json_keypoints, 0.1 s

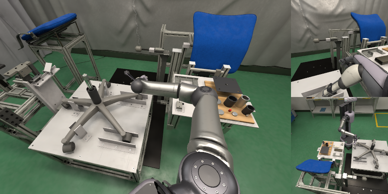R 630 -345 83, 75 6 -66, 9 -100 2, 81, tips 13 -9 104, 18 86 105, 3 87 105, -11 88 102. Base. Head -35 48. Camera 115 -47 580, 55 -38 -74, -57 -82 0
{"arm": {"points": [540.3, -351.7, 161.5, 626.0, -294.8, 81.8, 635.0, -394.9, 83.4], "thumb": [12.8, -8.9, 103.8], "index": [18.2, 86.1, 105.3], "middle": [3.4, 87.3, 105.4], "ring": [-11.1, 88.0, 102.2]}, "base": [0.0, 0.0, 0.000], "head": [-0.612, 0.838]}

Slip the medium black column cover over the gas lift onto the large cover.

{"arm": {"points": [499.2, -396.4, 173.9, 594.9, -358.9, 94.2, 582.4, -458.7, 95.7], "thumb": [12.8, -8.7, 103.5], "index": [18.2, 87.8, 105.5], "middle": [3.5, 87.9, 105.3], "ring": [-11.0, 88.0, 102.3]}, "base": [0.1, -0.1, 0.000]}
